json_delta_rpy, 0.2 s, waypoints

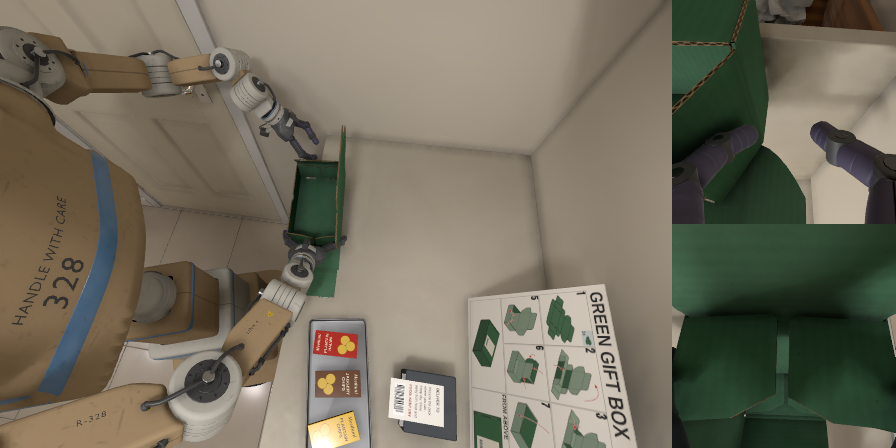R 437 111 873, 21 71 -67, -96 29 0, 126, tips 0 -83 141, 0 84 140. L 475 348 959, 55 -15 -82, 22 98 -3, 39, tips 0 28 146, 0 -27 146. Base. Camera 475 -223 1670, 3 41 -91, 99 -16 -4

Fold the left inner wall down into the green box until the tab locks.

{"right": {"position": {"x": -0.2, "y": 0.6, "z": 0.0}, "rotation": {"roll": 0.0, "pitch": 0.1, "yaw": 0.0}, "thumb": {"thumb_x": 0.0, "thumb_y": 6.0, "thumb_z": 3.0}, "index": {"index_x": 0.0, "index_y": -10.0, "index_z": 5.0}}, "left": {"position": {"x": 7.6, "y": -15.1, "z": -8.0}, "rotation": {"roll": 2.8, "pitch": 0.1, "yaw": -3.0}, "grip": 0.36, "thumb": {"thumb_x": 0.0, "thumb_y": 3.0, "thumb_z": 0.0}, "index": {"index_x": 0.0, "index_y": -5.0, "index_z": 0.0}}, "base": {"forward": -0.1, "left": -0.1, "turn_left": 0.0}}
